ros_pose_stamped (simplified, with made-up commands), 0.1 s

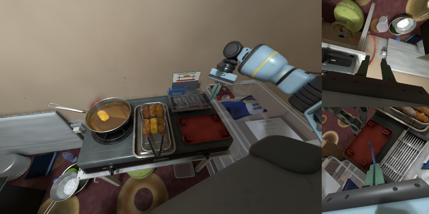R 513 -440 747, -28 44 -85, 84 54 0, 3. L 350 345 591, 70 -15 -69, 20 98 0, 32. Base. Head -24 49. Camera 233 -32 1145, 60 -27 -75, -41 -91 0
right_pose: {position: {x: 0.5131, y: -0.4395, z: 0.7467}, orientation: {x: -0.463, y: -0.844, z: -0.129, w: 0.239}}
right_gripper: {position: 0.0026}
left_pose: {position: {x: 0.3496, y: 0.3445, z: 0.5909}, orientation: {x: 0.095, y: 0.915, z: -0.040, w: 0.389}}
left_gripper: {position: 0.0318}
base: {forward: 0.0000, left: 0.0000, turn_left: 0.000}
head: {pan: -0.419, tilt: 0.851}

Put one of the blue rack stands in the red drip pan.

right_pose: {position: {x: 0.4754, y: -0.4428, z: 0.7427}, orientation: {x: -0.341, y: -0.899, z: -0.094, w: 0.259}}
right_gripper: {position: 0.0005}
left_pose: {position: {x: 0.3496, y: 0.3445, z: 0.5911}, orientation: {x: 0.095, y: 0.915, z: -0.040, w: 0.389}}
base: {forward: -0.0001, left: 0.0002, turn_left: 0.000}
